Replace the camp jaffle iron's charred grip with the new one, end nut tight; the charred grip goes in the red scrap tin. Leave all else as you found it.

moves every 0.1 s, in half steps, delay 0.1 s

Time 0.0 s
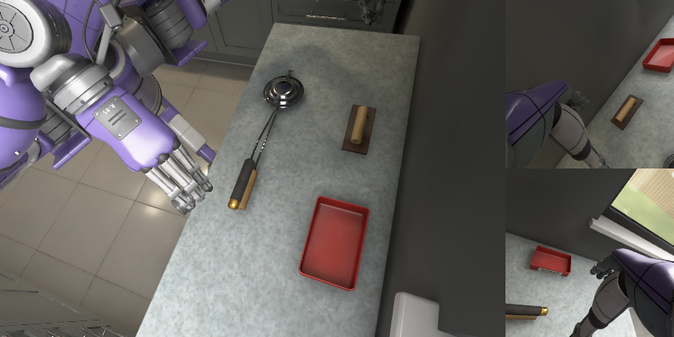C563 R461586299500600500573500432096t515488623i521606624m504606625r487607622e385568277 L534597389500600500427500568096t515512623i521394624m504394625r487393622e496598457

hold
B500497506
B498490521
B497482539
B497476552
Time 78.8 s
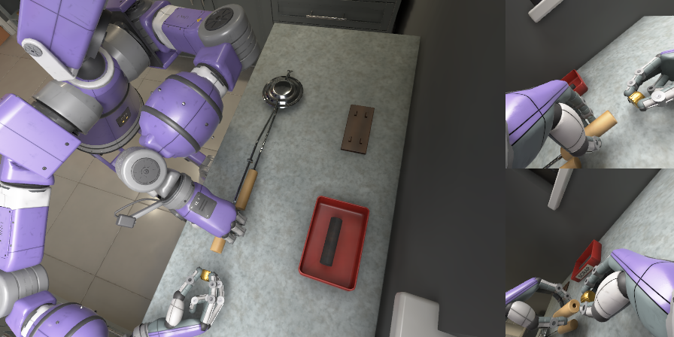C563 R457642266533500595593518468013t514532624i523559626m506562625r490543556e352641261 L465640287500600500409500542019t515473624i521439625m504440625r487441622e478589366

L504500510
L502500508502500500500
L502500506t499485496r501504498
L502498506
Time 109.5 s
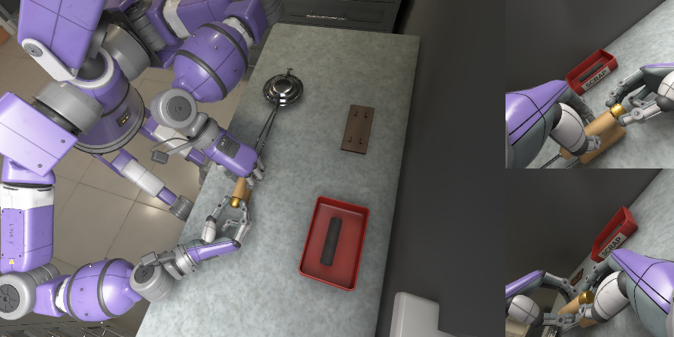C563 R470642302532499595593517469018t515528625i524562625m506560626r490540566e358643261 L475640316499600499409500540019t515472624i521438626m504439626r488440621e491588392

R500498502517498548500i500495500
R500498502527498578500t501506499i499499500m500497499e522412466
R500500500531500594500t502512497i499498498m500493498r500500498
R500500498533502604500t502515496i499497498m500490497r500500497
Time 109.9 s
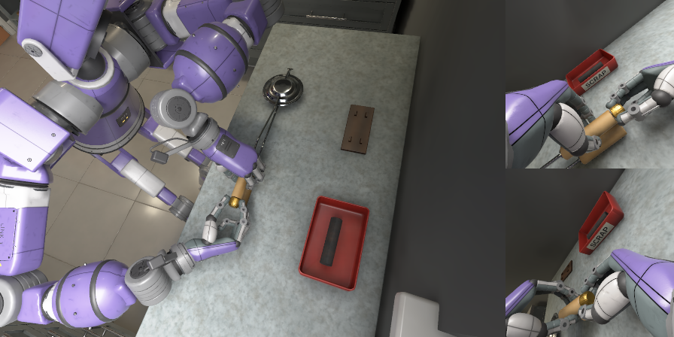C563 R470641303531499595582550474017t514527625i524559626m506560625r490540566e360631256 L475640316499600499409500540019t515472624i521438626m504439626r488440621e491588392

R500500498533502606500t502515496i499495498m500490496
R502500498533500606500t502516495m499489495r500500497
R502500498535500606500t502518494i499494498m499488494r500500497e590472503
R502498500537500608500
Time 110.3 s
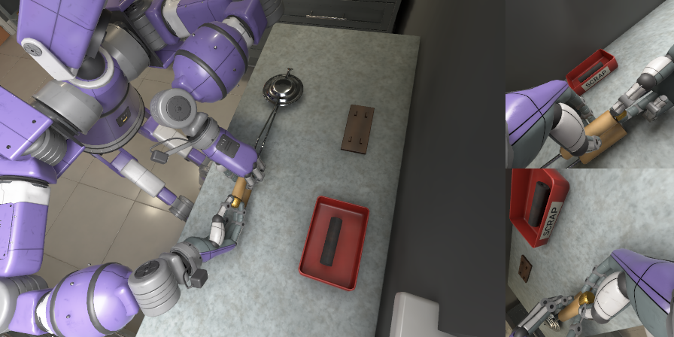C563 R470642302532500595522597493015t515529624i524559625m507559626r490540563e373622254 L475640316499600499409500540019t515472624i521438626m504439626r488440621e491588392

R502498500537500608500r500500497
R502498500537500608500m499489495
R502498500537500606500t502518495r500501497
R502498500537500604500e586508539
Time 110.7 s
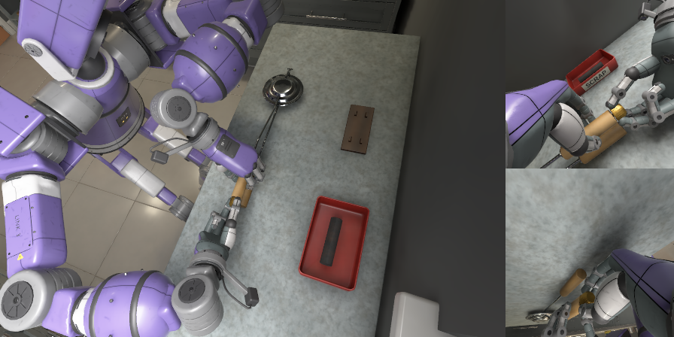C563 R470642302533501594447583518014t515529624i524558625m506559626r490540559e393619257 L475640316499600499409500540019t515472624i521438626m504439626r488440621e491588392

R502500500527500576500
R502500500512500532500r500501498
R502500500506502506500
hold
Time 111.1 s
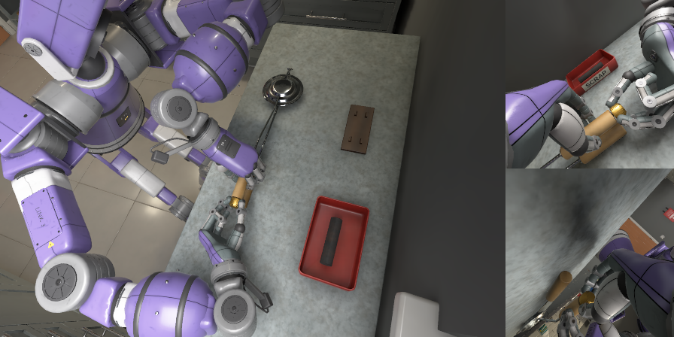C563 R470642302532502595413541528014t515529624i524559625m506559626r490541557e405620263 L475640316499600499409500540019t515472624i521438626m504439626r488440621e491588392

Rt501516495i499495498m500489495r500501499
Rt500507498i499498499m500495498r500501500
R502500500500500498500t500499500i499500500m499500500r500500501
R502500500498500492500t500499500i500501500m499501500r500499501
R502500500496502486500t500498500i500501500m500502500
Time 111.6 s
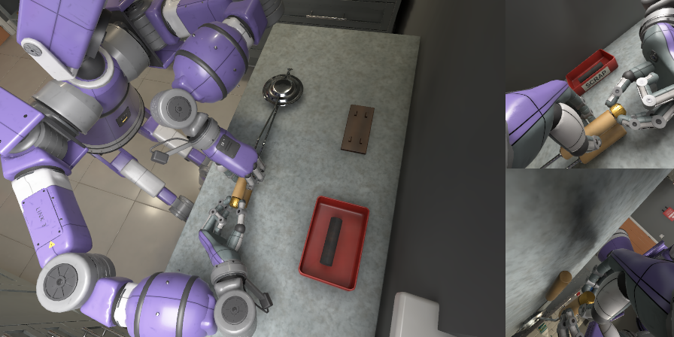C563 R470642302532501595413541529017t515528624i523560625m506560626r490542556e405620263 L475640316499600499409500540019t515472624i521438626m504439626r488440621e491588392

R500500500490502462500t500498500i501502500m500502500
R500500500477500432500t500496500i500503500m500503500
R500500500471500414500i500507500m500508499r500499504
R500500500469500410500t500499500i500506500m501506499r500499505e426494471
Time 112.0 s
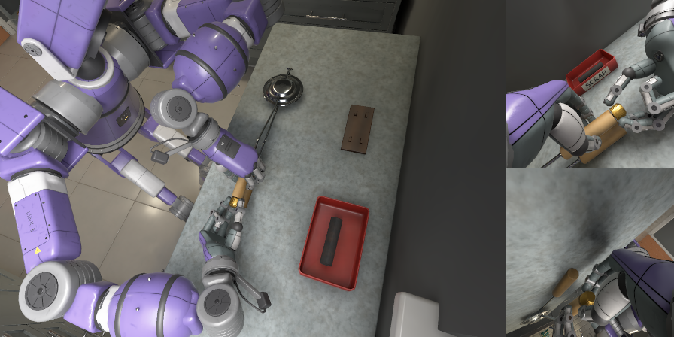C563 R471641302532500595434572522023t515525624i524563625m506563626r490542557e399619260 L475640316499600499409500540019t515472624i521438626m504439626r488440621e491588392

R500502500469500410500r500499507
R500500500469500408500r500499505
R498500500471500408500r500500504e416510485
R498500500471500410500
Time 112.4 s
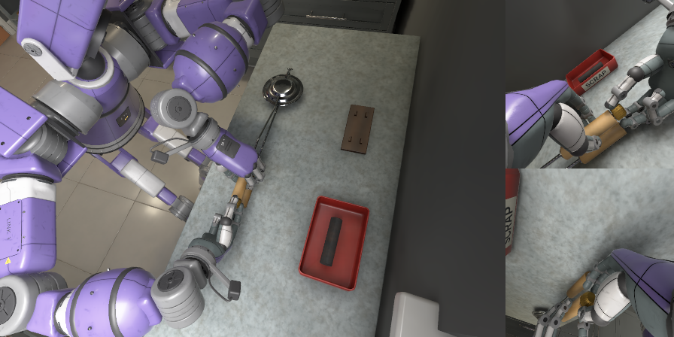C563 R471642302532500595495600502028t515525624i524568625m506569625r490540564e383620255 L475640316499600499409500540019t515472624i521438626m504439626r488440621e491588392

R500500500469502408500
R500500500471502410500r500500501 Li499509497m500504498r500502499
R500500500471500410500
R500500500471500410500
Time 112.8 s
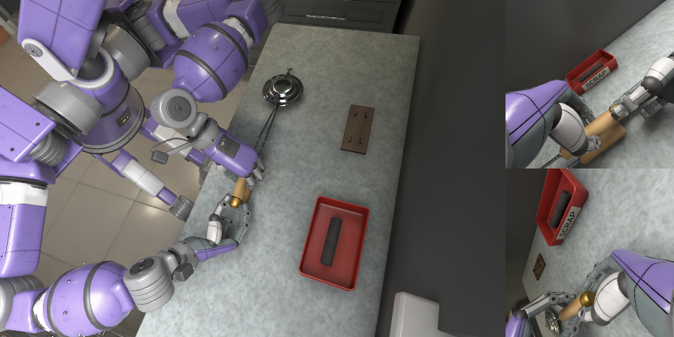C563 R470641302532500595558579481028t515525624i524568625m507569625r490540566e367624254 L475640316499600499409500540018t515472624i521438626m504439626r488440621e491588392

R500500500471500408500
R500502500471500408500
R500504498479502434500
R500502498492502472500
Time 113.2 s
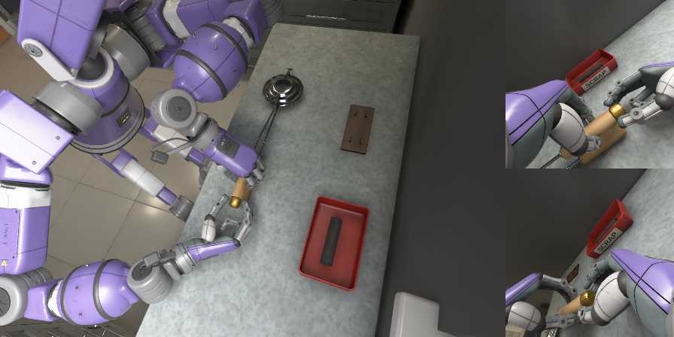C563 R470641303531500595593522470028t515525624i524568625m507569625r490540566e358638259 L475640316499600499409500540018t515472624i520438626m504439626r487440621e491588392

R500500500e500504502
Re502496498
hold
Rt500501500m500499500
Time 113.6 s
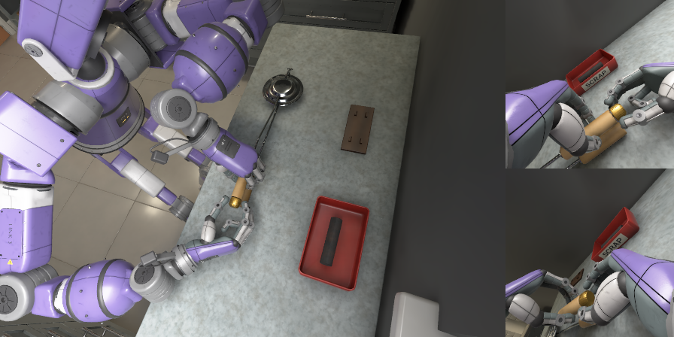C563 R470641302532500595594516469028t515525624i524568625m507569625r490540566e358642261 L475640316499600499409500540018t515472624i520438626m504439625r487440621e491588392

Rt500505500i500496500m500495500
hold
Rt500505500i500496500m500495500
R500500500502500502500t501500500i500496500m500495500
Rt500499500i500496500m500495500
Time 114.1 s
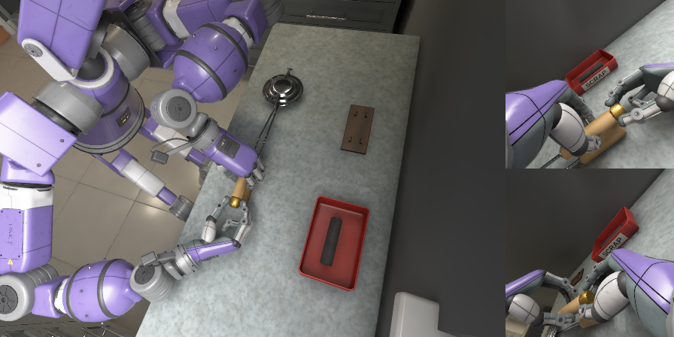C563 R470641302531500595594516469020t515529625i524564625m507563625r490540566e358642261 L475640316499600499409500540018t515472624i520438626m504439626r487440621e491588392

R500500500i500496500m500495500
R500500500502500506500i500496500m500499500
R500500500504500514500i500495500
R500500502512500540500t501505499i499499500m500497499
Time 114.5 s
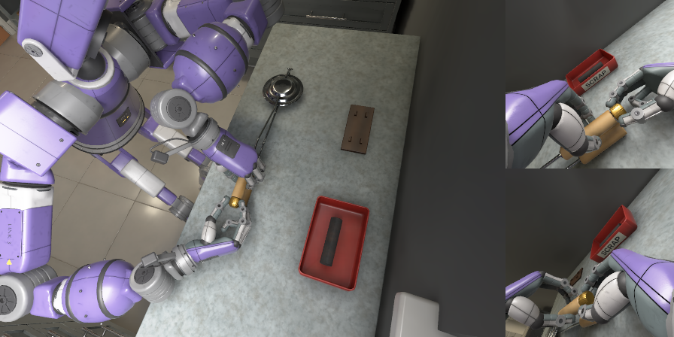C563 R470641302532499595593520469018t514527625i524560626m507560626r490540566e358641260 L475640316499600499409500540018t515472624i520438626m504439625r487440621e491588392

R498500502523500570500t501510498i499498499m499495498r500500498
R498498500529500592500t502514496i499496498m499493497r500500497
R500500498533500602500i499495498
R502500498535502604500t502513497i499494498m500492497r500500497e562450487
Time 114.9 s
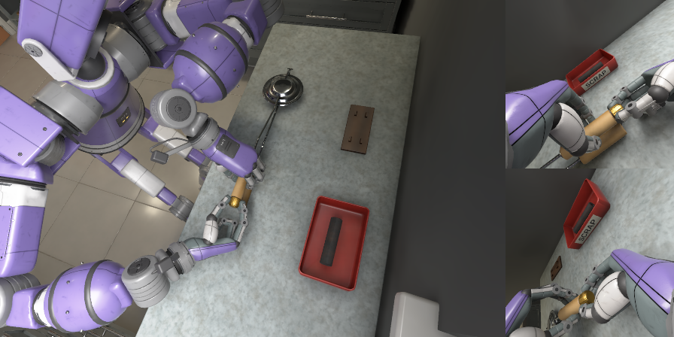C563 R470642303531499595569569478015t514530624i524560625m506560626r490540564e361628255 L475640316499600499409500540018t515472624i520439626m504439625r487440621e491588392

R502500498535502606500t502514496i499493497r500500497 Lt499485496r500501500
R502498498535500610500t502516495m500492496
R502498498535500606500t503517494i498493497r500500497
R502500498535500606500t503517495i498493498
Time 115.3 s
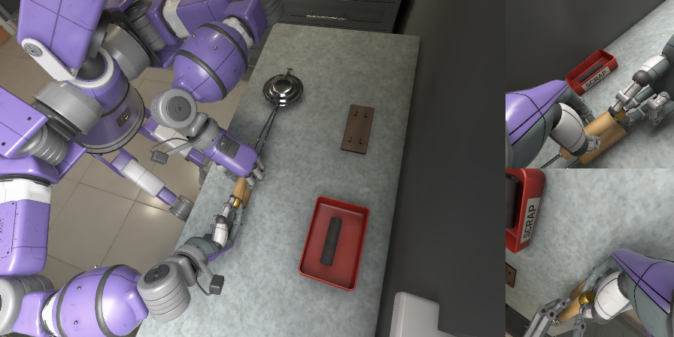C563 R470642302533500595498600501014t514530624i524559625m506558625r490540561e376619254 L475640316499600499409500540018t515472624i520438626m504439626r487440621e491588392

R502500500537500606500r500501497e598492525
R502500498537500606500
R502500498537500606500
R502502500531500586500r500501498
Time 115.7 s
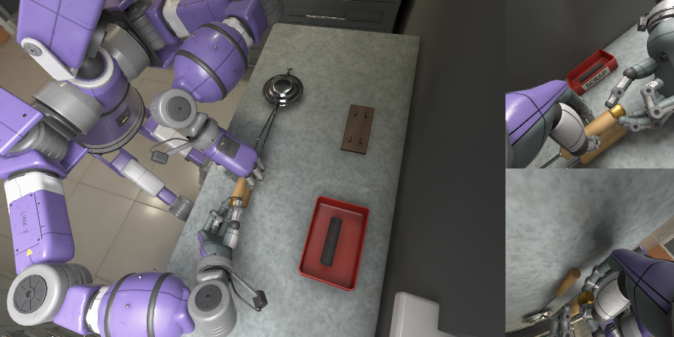C563 R470641302533501595430567524014t514530624i523560625m506559625r490541558e396618259 L475640316500600499409500540018t515472624i520438626m504439626r487440622e491588392

R502502500516500546500
hold
hold
hold
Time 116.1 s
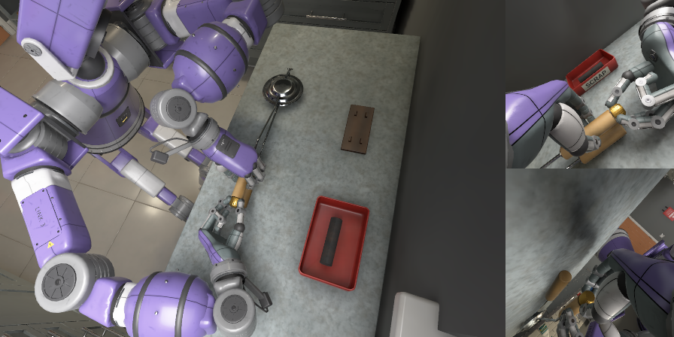C563 R470641303532502595413540529014t514530624i523560625m506559625r490542556e405620263 L475640316499600499409500540018t515472624i520438626m504439626r487440622e491588392

Rt502509498i499496499m500495498
R502502498502500496500t500501500i500499500m500499500
R502502498500500492500t500499500i500501500m500501500
R502502500496502480500t500499500i500501500m500501500
R502502500487502452500t500498499i500502499m500502499e464490480
R502502500477500424500t500498500i500503500m500503500
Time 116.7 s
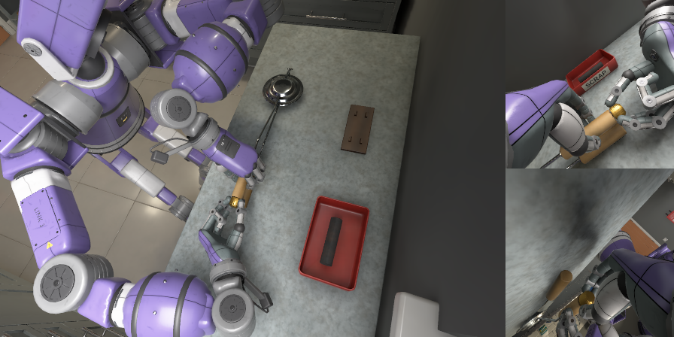C563 R470641302532501595416547528018t514528624i523562626m506561626r490542556e404619262 L475640316499600499409500540018t515472624i520438626m504439626r487440622e491588392

R500500500471500410500t501495500i500506500m500508499r500499503
R500500500469500408500t501498500m500508499r500499505e420496471
R500500500469500408500t501499500m500505500r500498506
R500500500469500410500r500499506
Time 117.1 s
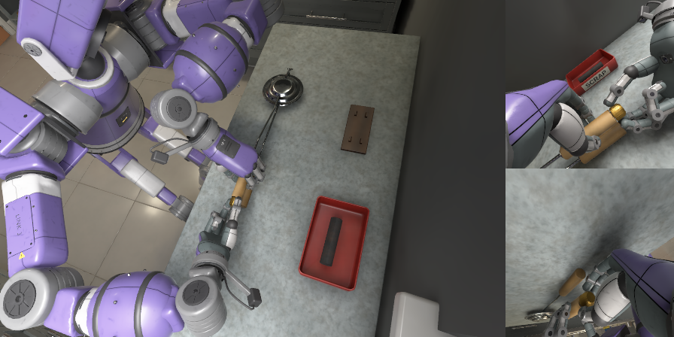C563 R470642302532500595459590514028t514524624i523567625m506568625r490541558e390618256 L475640316499600499409500540018t515472624i520438626m504439626r487440622e491588392

R500500500469502408500i500501500m500499501r500499505
R500500500471500408500m500499500e420516493
R498500500471500408500r500500502
R498500500471500408500
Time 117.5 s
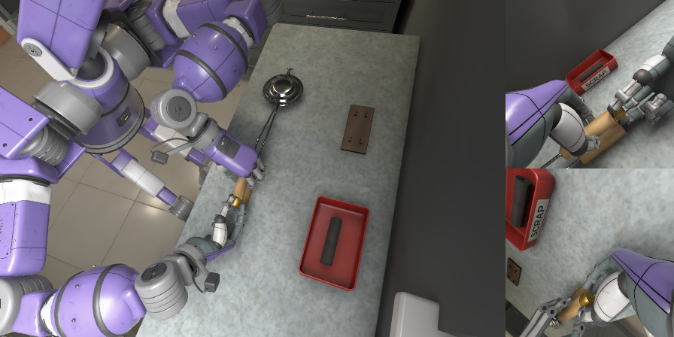C563 R470642302532500595525596492028t514525624i523568625m506569625r490540565e373621254 L475640316499600499409500540018t515472624i520438626m504439626r487440622e491588392

R500500500471502408500
R500500500471502408500
R500500500471500412500
R500502500473500418500
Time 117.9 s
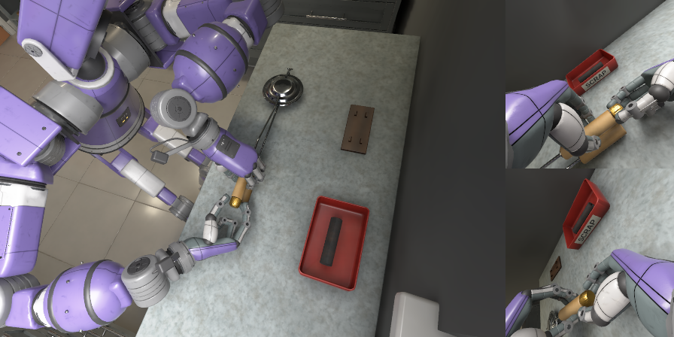C563 R470641303532500595579555474028t515525624i523568625m506568625r490540566e360629255 L475640316499600499409500540018t515472624i520438626m504439626r487440622e491588392

R502504498483502446500
R502502498496502478500
hold
R500500502
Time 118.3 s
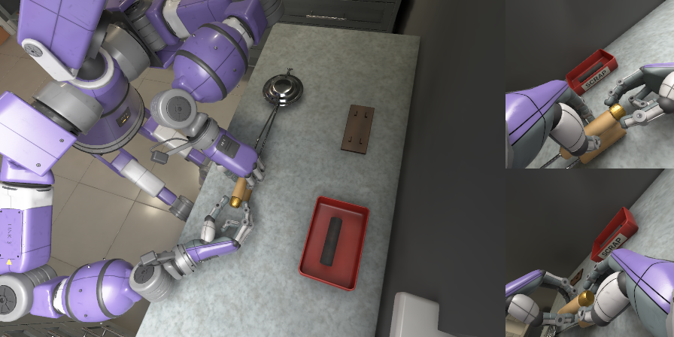C563 R470641302532500595594516468028t515525624i523568625m506568625r490540566e358641261 L475640316499600499409500540018t515472624i520438626m504439626r487440622e491588392

Rt500502500i500498500m500498500
Rt500504500i500495500m500495500
hold
R498500500500500502500t500504500i500495500m500495500
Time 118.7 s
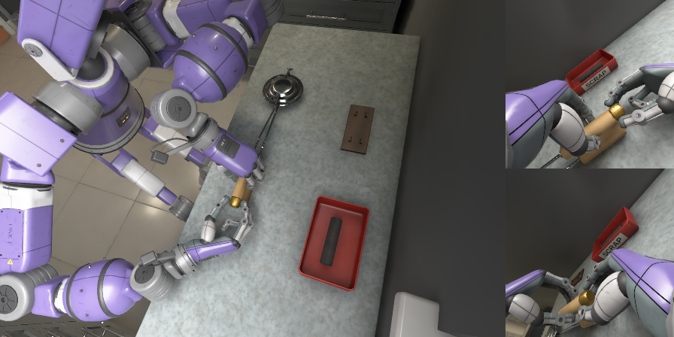C563 R470641302532499595594516468023t515527624i523565625m506565625r490540566e358642261 L475640316499600499409500540018t515472624i520438626m504439626r487440622e491588392

Rt500504500i500495500m500495500
R500500500i500497500m500495500
R500500500500500502500t500499500i500500499m500495500
R500500500502500508500t501505499i500496499m500498499
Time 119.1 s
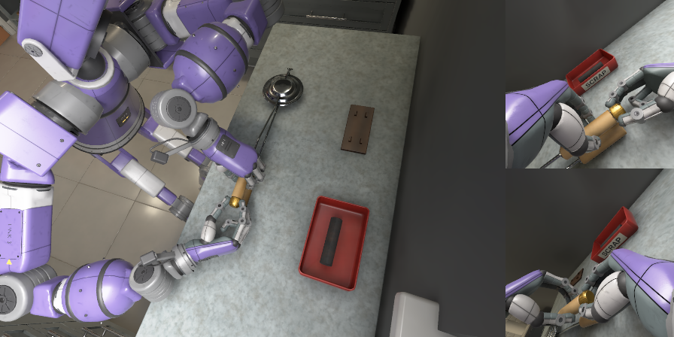C563 R470641302532500595593517468017t515530624i524562626m506561626r490540566e357641260 L475640316499600499409500540019t515472624i520438626m504439626r487440622e491588392

R500500502506500518500t501511497i499493498m500496498r500500498
R500500502516498546500t501511497i499494499m500497498r500500497
R500500502525498574500t502511497m499496498
R500500500531500594500t503512497i499494498r500500497e534414472
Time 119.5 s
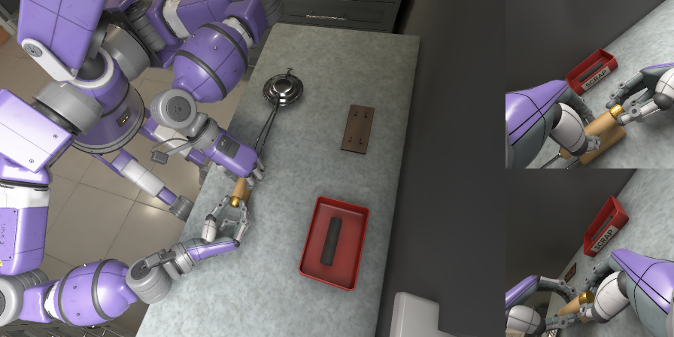C563 R470642303531499595587541472015t514531624i524561625m507560625r490540564e358635258 L475640316499600499408500540019t514472624i520438626m504439626r487440622e491588392

R500500498533502604500t503511497r500500497
R502500498533500608500t503512497m500496498
R502500498535500608500t503514496i499493498m500495498r500500497
R502500498535500606500t503516495
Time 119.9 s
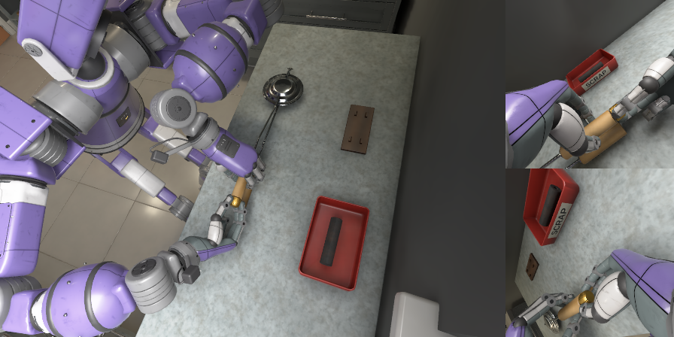C563 R470642303532500595533594489014t514530624i524561625m506559625r490540560e368621253 L475640316499600499408500540019t514472624i520438626m504439626r487440622e491588392

R502500498535500606500t503517495i498492498m500495498r500501497e594478511
R502500500535500606500
R502502500537500608500
R502502500537500608500r500501499
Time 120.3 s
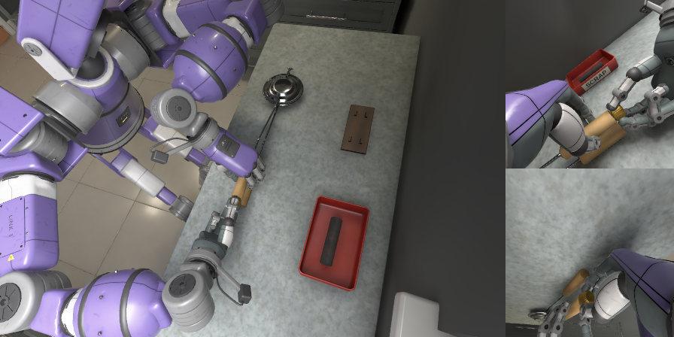C563 R470641303533501594458589514014t513531624i523560626m506559625r490541557e387617255 L475640316499600499408500540019t514472624i520438626m504439626r487440622e491588392

R502502500537500606500e588512539
R502502500529500580500
R502502500514500538500t505517495i499492497r499501499
hold
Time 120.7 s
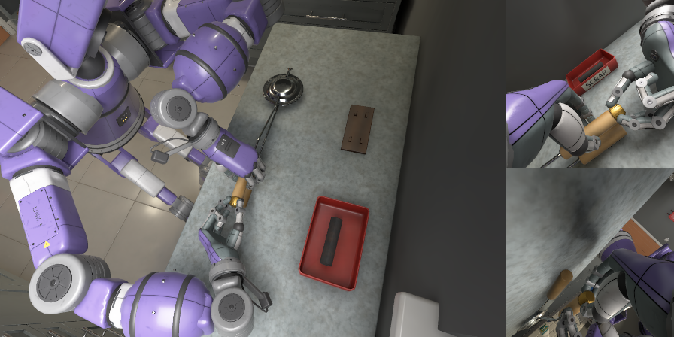C563 R470641303532501595414542529014t513531624i523560626m506559625r490542557e404618262 L475640316499600499409500540019t514472624i520438626m504439626r487440622e491587392

hold
Rt505516495
Rt502508498i499496499m500497499
R502504500502500496500t500499500i499500500m500501500
R502504500500500490500i500501500
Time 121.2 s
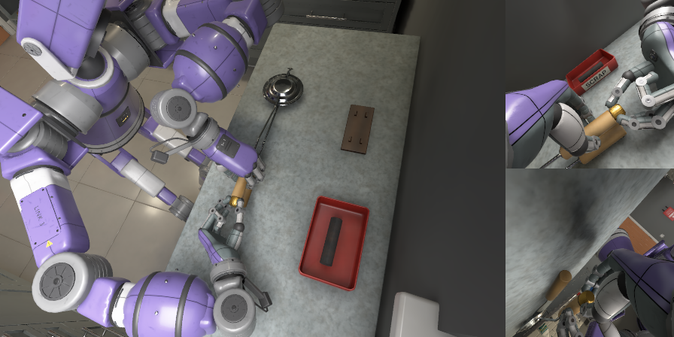C563 R470641303532501595413541529014t513531624i524561626m506560625r489543556e405618263 L475640316499600499409500540019t514472624i520438626m504439626r487440622e491588392

R502502500496500480500t500499500i500502500m500502500
R502502500486502454500t501498500i500502500m500502500
R500502500477502426500t501497500i500503500m500503500
R500500500471500410500t501495500i500506500m500507500r501498504e426486467
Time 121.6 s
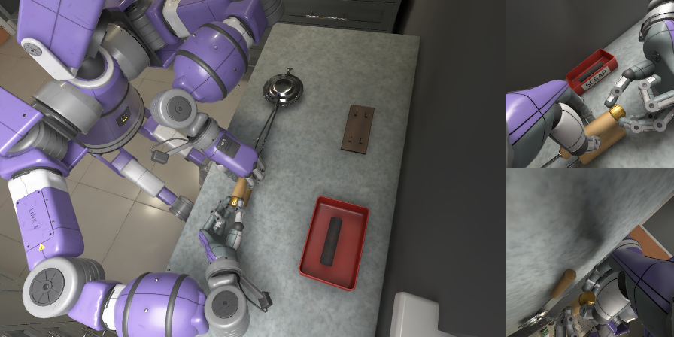C563 R470642303533501595426563525020t513528624i524563626m506563625r489543556e402618261 L475640316499600499409500540019t514472624i520438626m504439626r487440622e491588392

R500500500469500408500t501497500r501499505
R500498500469500408500t501499500m500504500r500500506
R500498498469500408500r500499506 Lt501486496i500509497r500503499
R500500498469500408500r500499505
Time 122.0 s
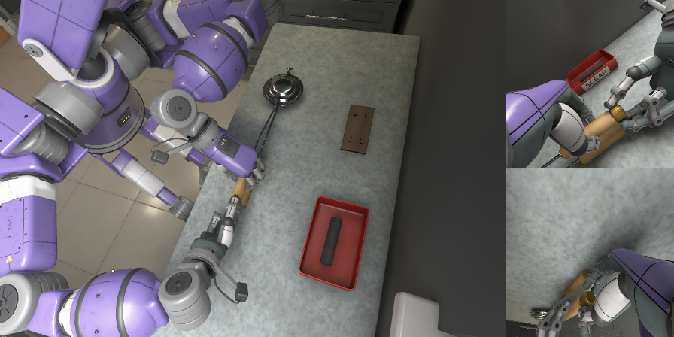C563 R470642303532500595484598506029t514525624i524569626m506569625r490542561e385617255 L475640316499600499409500540019t514472624i520438626m504439626r487440622e491588392

R500500500471500410500
R500500500471500408500r500500502e426520499
R500500500469500408500
R500500500471502410500
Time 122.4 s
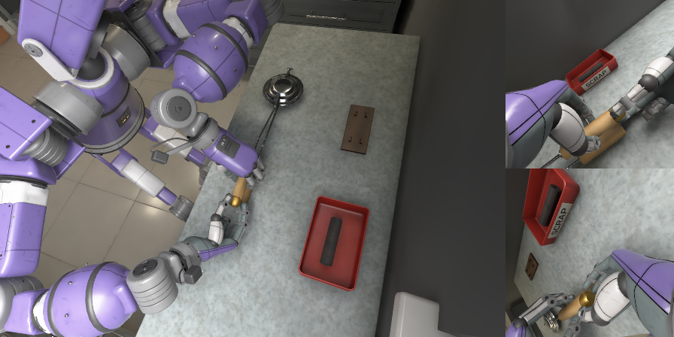C563 R470641303531500595548586484028t514525624i524569626m506569625r490540566e369621254 L475640316499600499409500540019t515472624i521438625m504439625r487440621e491588392

R498502500471502408500
R500502500471500410500
R500502500473500416500
R502502498483502446500
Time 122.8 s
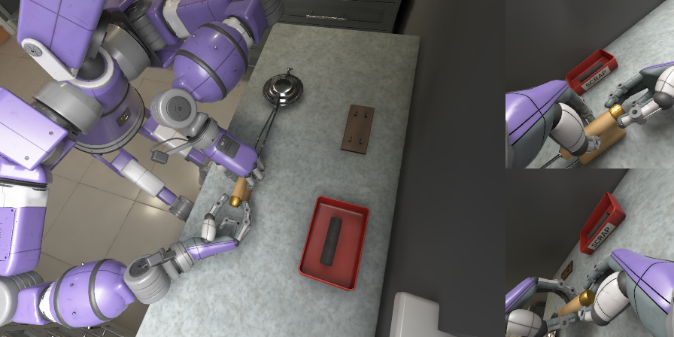C563 R470641303531501595590533470028t514525624i524569626m506569625r490541566e359632257 L475640316499600499409500540019t515472624i521438625m504439625r487440621e491588392

R502502496496502478500
hold
hold
R500500502t501502500i500497500m500498500
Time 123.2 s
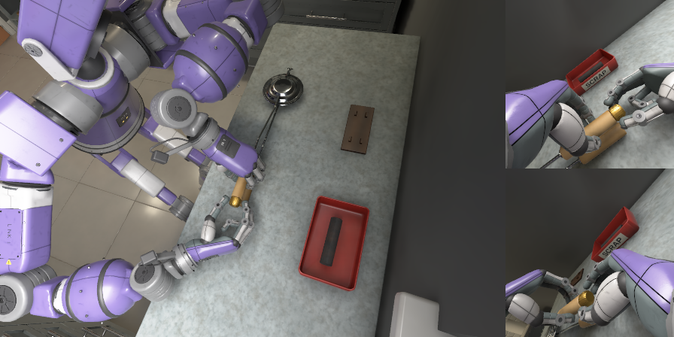C563 R470642302532500595594516468028t514525624i524569626m506569625r490541566e358641260 L475640316499600499409500540019t515472624i521438625m504439625r487440621e491588392

Rt501505500i500494500m500495500
Ri500494500m500495500
Rt500504500i500494500m500495500
R500500500500500502500t500501500i500494500m500495500
